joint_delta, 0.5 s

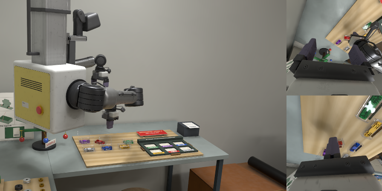R joints 82 -6 -104 63 88 -75 -111, 537 122 864, 0 0 -100, 3 -100 0, 0. L joints 86 43 -73 87 87 -105 44, 585 273 1085, 0 0 -100, 0 -100 0, 94. Torso joints 328. Base. Camera -846 -1172 1493, 78 59 -22, 61 -79 7

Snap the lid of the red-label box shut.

R496491502485497502485500 B500500500
